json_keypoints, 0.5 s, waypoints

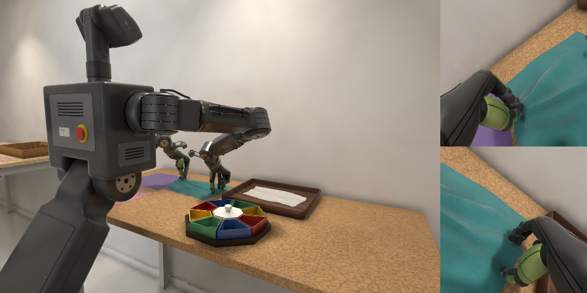R 536 -73 19, 1 5 -100, 100 1 1, 48, tips 15 15 124, 24 79 126, 6 78 125, -10 40 66, -22 39 59. L 539 122 53, 2 -6 -100, -100 1 -2, 0, tips 16 -37 123, 22 -44 123, 6 -46 125, -10 -43 56, -22 -41 51. Base. Camera -447 -692 386, 84 52 -14, 52 -85 1
{"right": {"points": [535.1, -79.1, 138.8, 502.3, -73.8, 18.6, 570.6, -72.8, 19.4], "thumb": [15.2, 15.0, 123.9], "index": [23.9, 78.5, 125.9], "middle": [5.9, 78.1, 125.0], "ring": [-9.7, 40.1, 66.1], "little": [-21.7, 39.2, 59.1]}, "left": {"points": [536.9, 128.4, 172.8, 529.4, 121.6, 52.8, 549.4, 121.4, 53.2], "thumb": [15.8, -36.6, 123.0], "index": [22.2, -43.5, 123.3], "middle": [5.9, -46.5, 125.0], "ring": [-10.1, -42.8, 55.7], "little": [-21.8, -41.5, 50.7]}, "base": [0.0, 0.0, 0.000]}

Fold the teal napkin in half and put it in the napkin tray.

{"right": {"points": [534.9, -78.7, 132.4, 502.1, -73.3, 12.2, 570.4, -72.3, 13.0], "thumb": [15.1, 15.1, 123.9], "index": [23.9, 78.6, 125.9], "middle": [5.9, 78.2, 124.9], "little": [-21.5, 39.1, 59.1]}, "left": {"thumb": [19.8, -68.3, 107.5], "index": [17.8, -31.1, 116.0], "middle": [3.9, -29.6, 114.2], "ring": [-10.2, -43.0, 55.3], "little": [-21.1, -40.6, 51.5]}}
